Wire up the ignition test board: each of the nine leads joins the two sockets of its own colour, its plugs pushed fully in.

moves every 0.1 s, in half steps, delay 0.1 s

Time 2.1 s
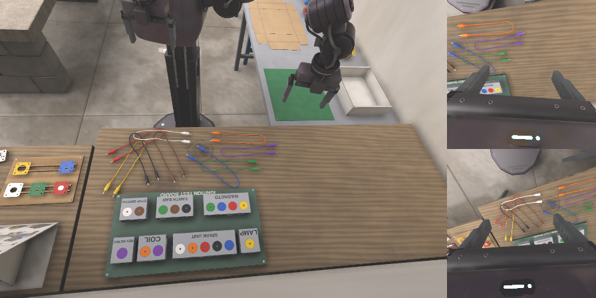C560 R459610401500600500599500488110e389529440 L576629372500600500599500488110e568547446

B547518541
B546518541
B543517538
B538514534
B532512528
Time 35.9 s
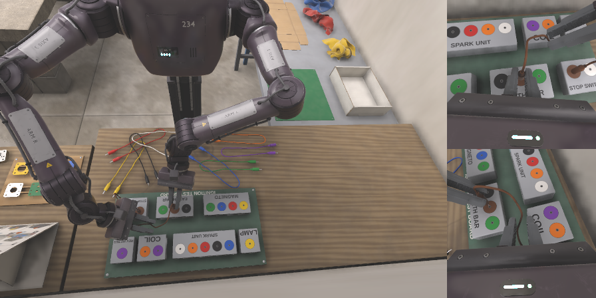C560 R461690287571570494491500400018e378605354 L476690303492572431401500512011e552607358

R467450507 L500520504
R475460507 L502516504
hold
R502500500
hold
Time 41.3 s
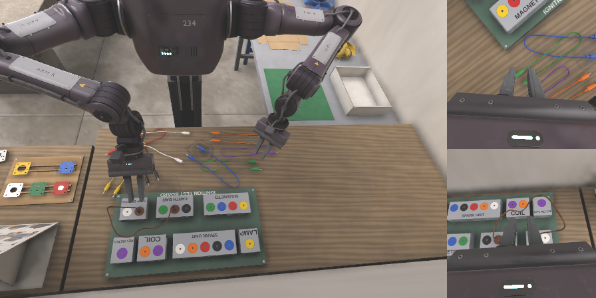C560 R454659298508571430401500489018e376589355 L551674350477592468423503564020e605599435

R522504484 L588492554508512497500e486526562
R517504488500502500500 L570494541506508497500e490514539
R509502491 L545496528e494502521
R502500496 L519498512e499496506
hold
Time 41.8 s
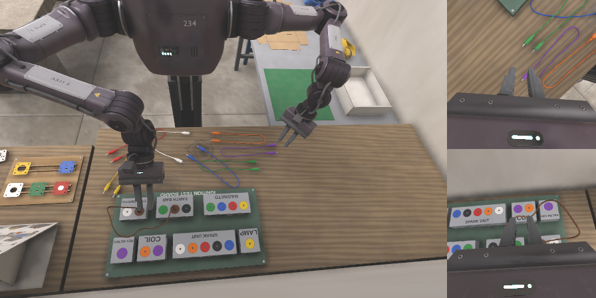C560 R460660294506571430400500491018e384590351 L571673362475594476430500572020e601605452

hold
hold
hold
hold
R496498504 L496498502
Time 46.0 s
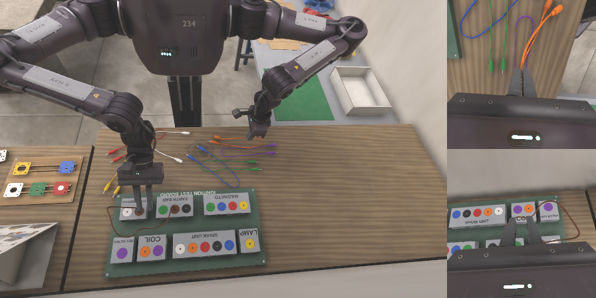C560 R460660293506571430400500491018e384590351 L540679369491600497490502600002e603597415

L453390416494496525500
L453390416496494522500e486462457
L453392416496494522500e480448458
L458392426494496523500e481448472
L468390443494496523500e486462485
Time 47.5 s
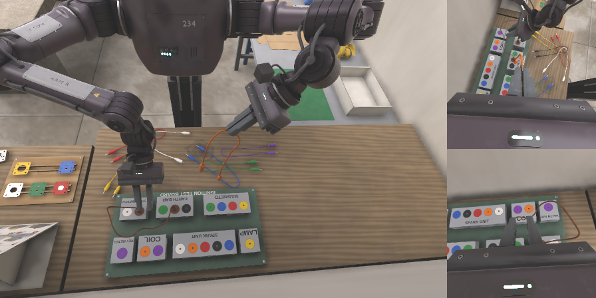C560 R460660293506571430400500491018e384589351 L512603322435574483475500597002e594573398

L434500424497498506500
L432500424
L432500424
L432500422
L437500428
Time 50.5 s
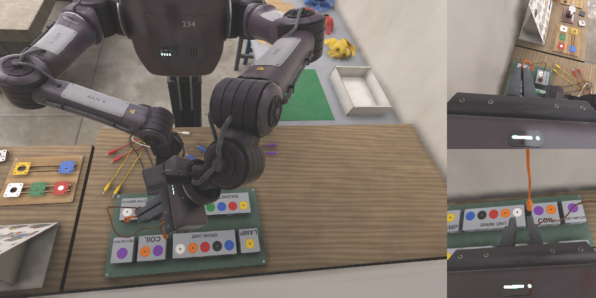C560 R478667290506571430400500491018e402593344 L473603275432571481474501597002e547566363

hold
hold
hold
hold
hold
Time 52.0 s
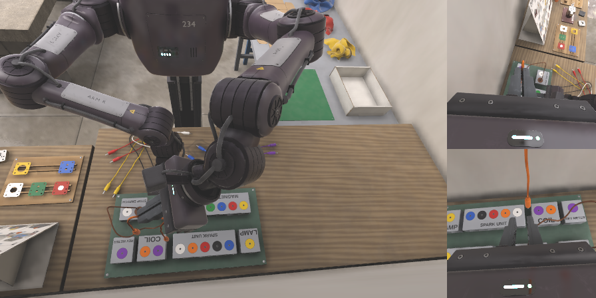C560 R478667290506571430400500491018e402593344 L473603275432571481474501597002e547566363

hold
hold
hold
hold
hold
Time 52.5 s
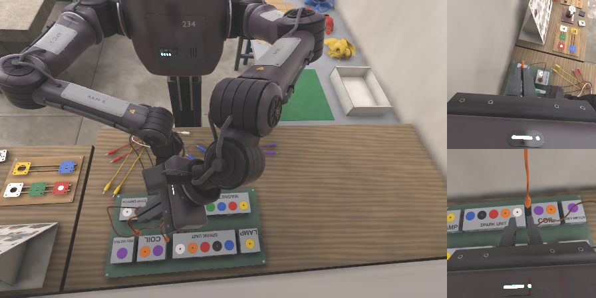C560 R478667290506571430400500491018e402593344 L473603275432571481474501597002e547566363

R500500500500500500518
R494514484
R488528465
R487528451
R489522447
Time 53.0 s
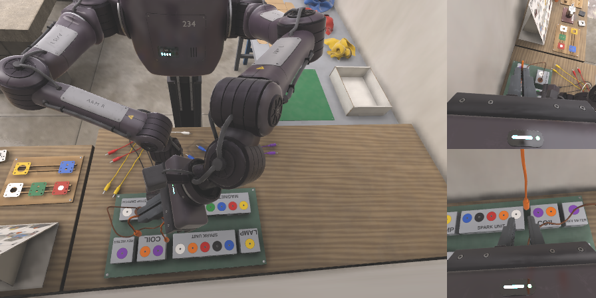C560 R477670285506571430400500491029e402594344 L473603275432571481474501597002e547566363

R494512456
R499504472502500500500e514498499
R503498488
hold
hold
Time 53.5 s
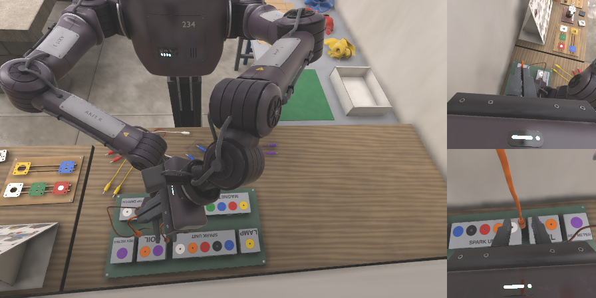C560 R475673275506572431400500491036e403595344 L473603275432571481474501597002e547566363

R498498502
hold
L500500504
R498500502500500500464
R498502498
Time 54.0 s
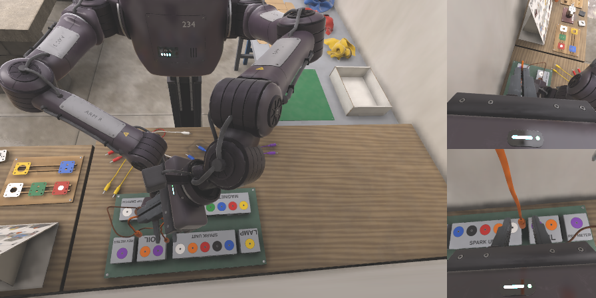C560 R475673275506572431400500491036e403595344 L473603275432571481474501597002e547566363

R500504496
R500502500
hold
hold
hold
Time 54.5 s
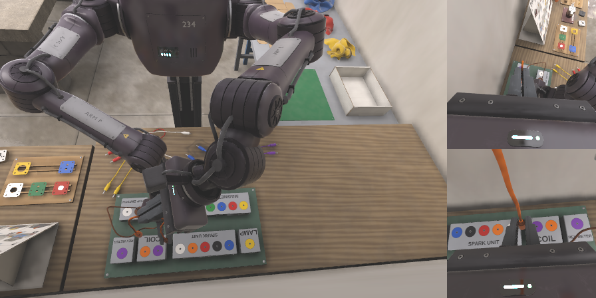C560 R475674274506572431400500491012e403596344 L473603275432571481474501597002e547566363

hold
R540498494498500498500 L538504496
R577504486496500498500 L577512486
R587526485494500501500 L591536483500500502500
R577546488492500501500 L579558486
R544542494494500499500 L544552494
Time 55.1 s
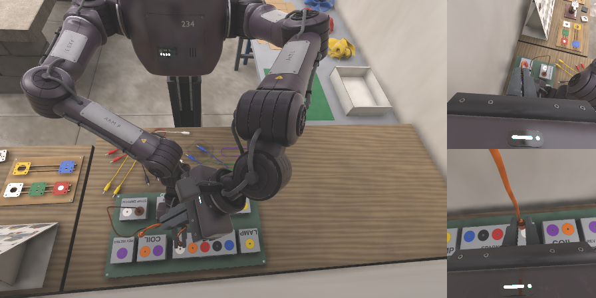C560 R488677271506570429400500491012e416599343 L486607272432570481474501597002e551568364

R510524499 L510528503
R492508503 L491508507
hold
hold
L502500504
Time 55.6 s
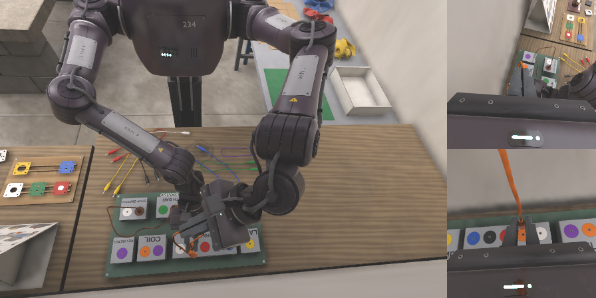C560 R493683270507568427400501491012e422604343 L491614271432570481474501597002e555571363

hold
hold
hold
hold
hold
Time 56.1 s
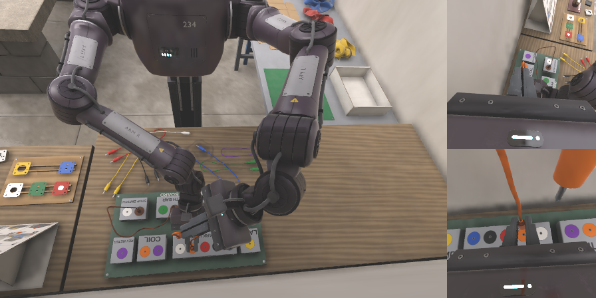C560 R494684270507568427400501491012e422604343 L492614271431570481474500597002e555572363

hold
hold
hold
hold
hold
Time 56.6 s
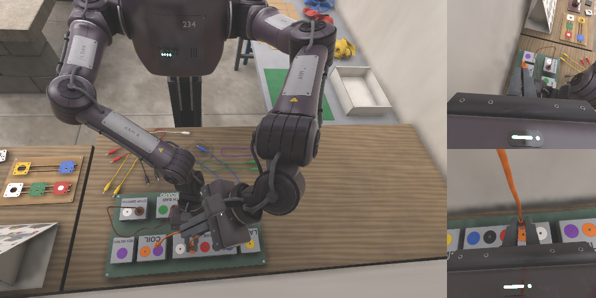C560 R493684270507568427400501491012e422604343 L492614271431570481474500597002e555572363

hold
hold
hold
R498500504 L498500504
R499512510 L499508506
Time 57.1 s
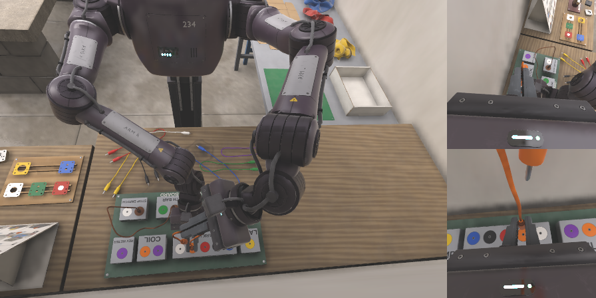C560 R493684270507568427400501491012e422604343 L491614271431570481474500597002e555572363

R500524516 L499516506
R499526514 L499524508
R499520506 L499532508
R498518500 L499536508
R500518500 L499534508
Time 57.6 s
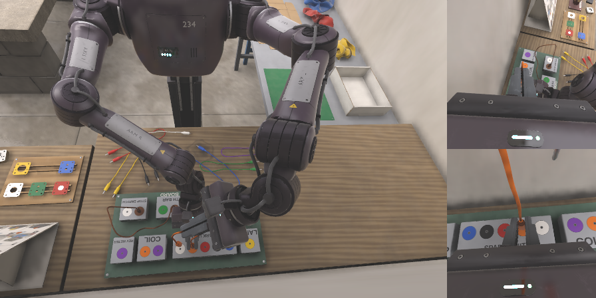C560 R494689272507568427400500491012e422607343 L491620272431570481474500597002e557574363

R498518502 L499526508
R500518504 L499518508
R500516502 L499510506
hold
hold
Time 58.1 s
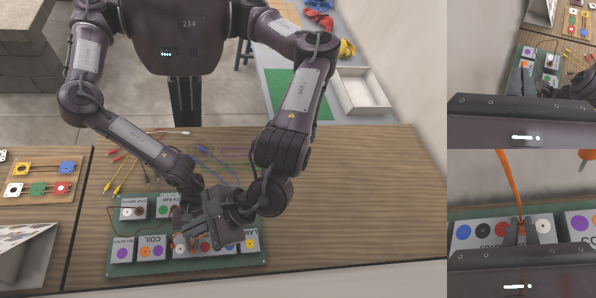C560 R493693272506568427400500491012e424609344 L491626273431570481474500597002e560578363

L498500500
hold
hold
L498498502
L498498500
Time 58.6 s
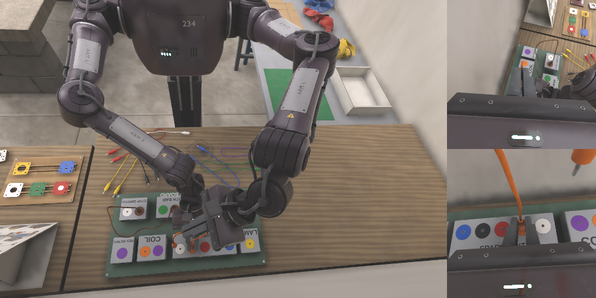C560 R493693272507568427400500491012e424609344 L491626273431570481474500597002e560578363

L498498500
hold
hold
R500514504
R500522504
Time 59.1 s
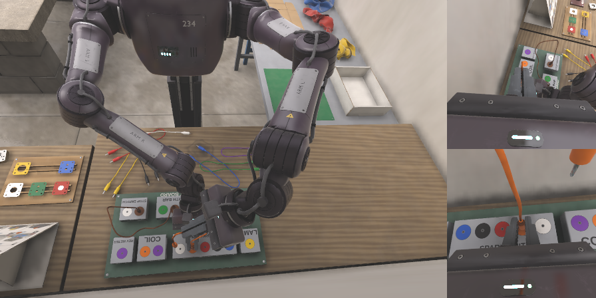C560 R493693272506568427400500491012e424609344 L491626273432570481474500597002e559578363

R500528504
R500530504
R500532504
R500530504
R500518504
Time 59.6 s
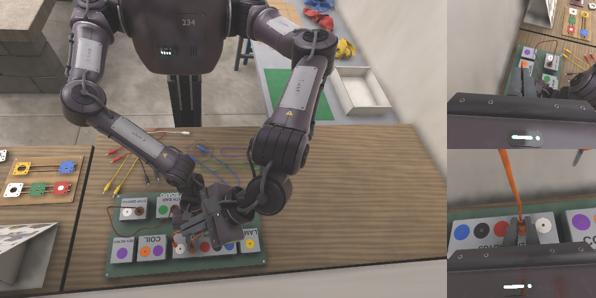C560 R493694272506566425400501492012e425610344 L491626273432570481474501597002e559578363

R500506504
R500504504
R500502504
hold
hold
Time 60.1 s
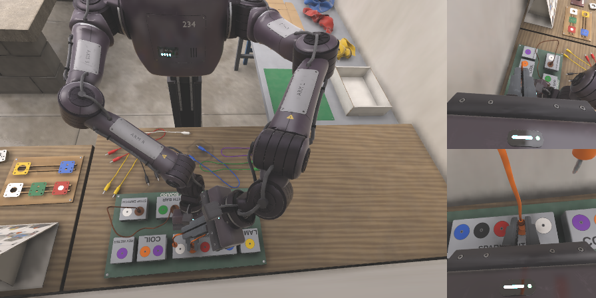C560 R493694272507568427400500491012e424610344 L491626272432570481474500597002e559578363

hold
R500502504502500500510
R500502504502500500509
hold
hold
hold
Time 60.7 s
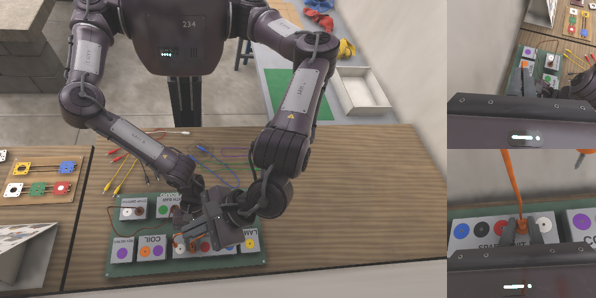C560 R494695272506568427400500491021e424610344 L491626272431570481474500597002e559578363

hold
R496494504
R495480515 L495502507
R494462523e490480497 L491506507
R488452523e481470494 L489510509
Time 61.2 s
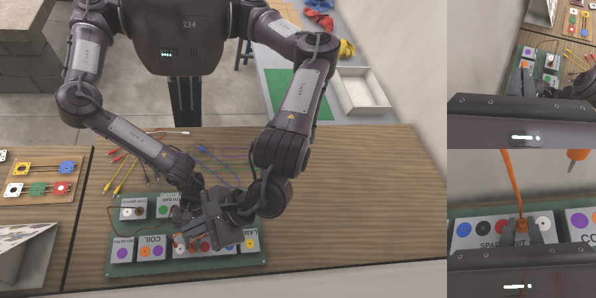C560 R493692274507568427400500491021e423609343 L491627273431570481474500597002e560578363

R478446520 L487514511
R458438526502500500500 L483520514
R437430538504500500500 L481524514
R424432546 L479522514
R420440548502500502500 L477522514
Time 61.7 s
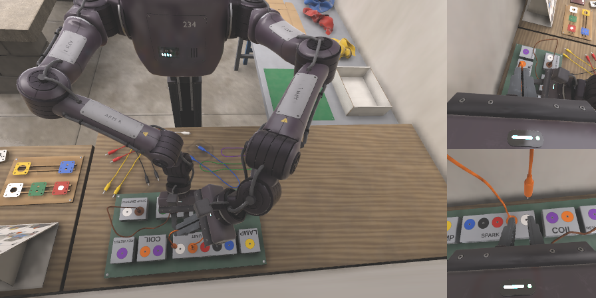C560 R483675281507569428400501491021e410599343 L487632275432570481474500597002e561580363

R434454543 L479524516
R451470531 L483522514
R474486517 L487518511
L487516511
R500498502 L491512507
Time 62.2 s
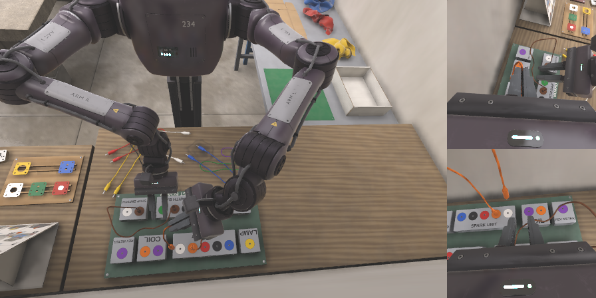C560 R469667289507570429400500491021e394593347 L482638278432571481474500597002e562584363

L495508507
hold
hold
L498498504
R500500502502500500500
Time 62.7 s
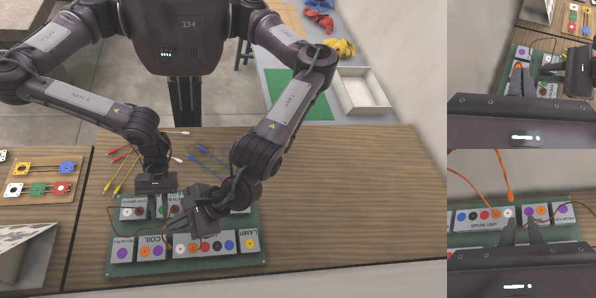C560 R469667289507570429400500491021e394593347 L481640279431570481474500597002e562585363

R500500502
hold
hold
hold
hold
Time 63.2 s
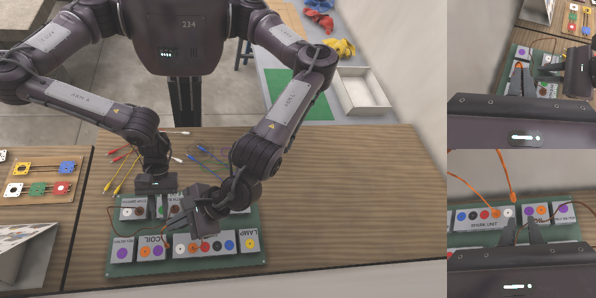C560 R470667289507571430400500491021e394593347 L481640278431570481474500597002e562585363

L501498506
hold
hold
hold
hold
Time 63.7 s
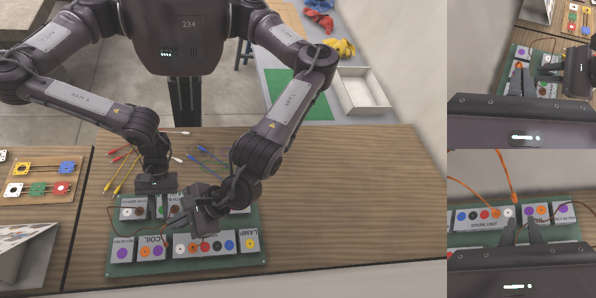C560 R470667289507571430400500491021e394593347 L481640279431570481474500597002e563585363

hold
hold
hold
hold
hold
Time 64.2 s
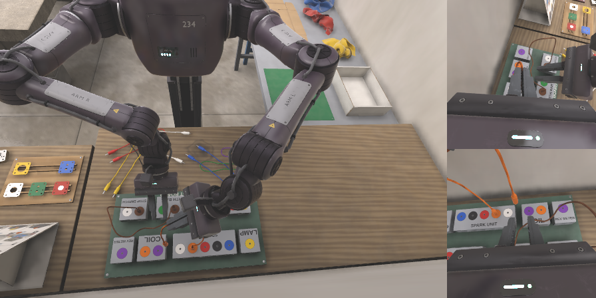C560 R470667289507571430400500491021e394593347 L481640279432570481474500597002e563585363

hold
R502500500498500500515
R508514479
R516528458496500500500
R520530442494500499500e533512487
R520524436494500499500
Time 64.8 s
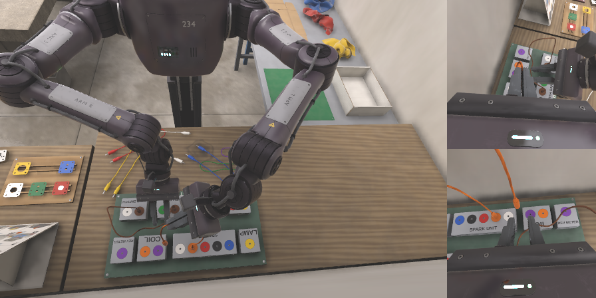C560 R471670284506570428400500491029e396595346 L481639279432570481474500597002e563585363

R513510450
R505502471
R501498488
R500498500498500500500
hold
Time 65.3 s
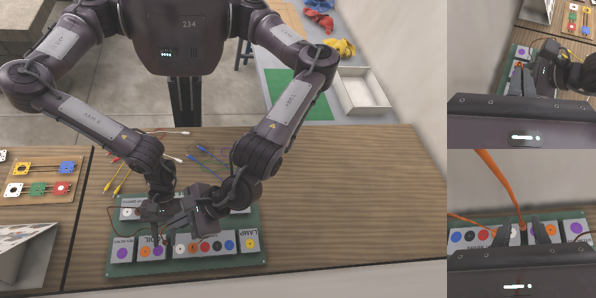C560 R474674272506568427400500491036e402596344 L481640279431570481474500597002e563585363

hold
R498496504500500500464
R499494506
R499494506
hold
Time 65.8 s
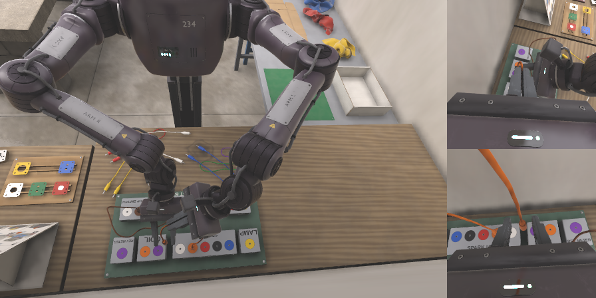C560 R474673273506567426400500491030e402596344 L481640279431570481474500597002e563585363

hold
hold
hold
R482498498 L501524506500498500500
R465500491502500500500 L501552510500494500500
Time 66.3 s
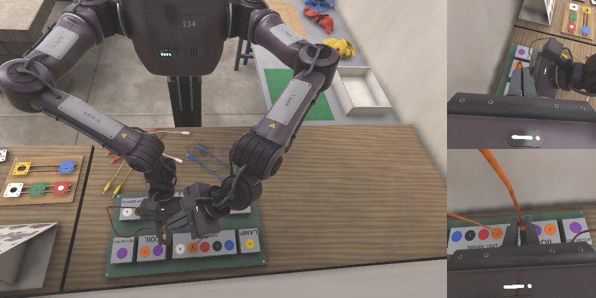C560 R474673273506567426400500491011e401596344 L481640279431570481474500597002e563585363

R452502485 L501580512500486500500
R446504483504500500500 L501598510500478498500
R446512483504500500500 L501608510500472498500
R452522485504500500500 L503608508500472500500
R465532489504500502500 L503608508500474502500
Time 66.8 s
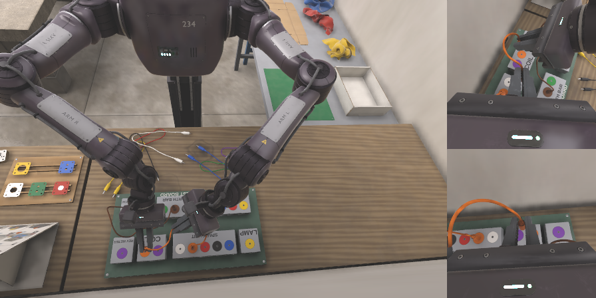C560 R461675268506570428400500492012e393595347 L481665281437571470457500590002e567597364

R475536494 L503604508498476502500
R488530499502500500500 L503588508498482500500
R496522502 L503562506500490500500
L500532504500496500500
hold
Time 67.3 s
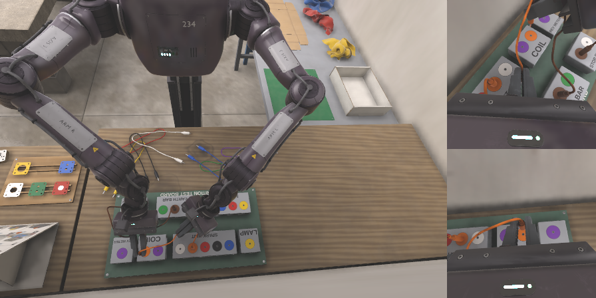C560 R456684266506571430400500491012e391599348 L482689282442571460443500582002e567611366

hold
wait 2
R500500502
hold
L500498500
hold
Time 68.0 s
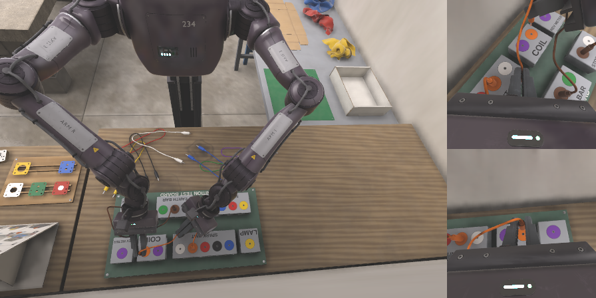C560 R456684266506571430400500491012e391599348 L482689282442571459443500582002e567612366

hold
hold
R501510510 L500498504500500500516
R500524518
R499526514
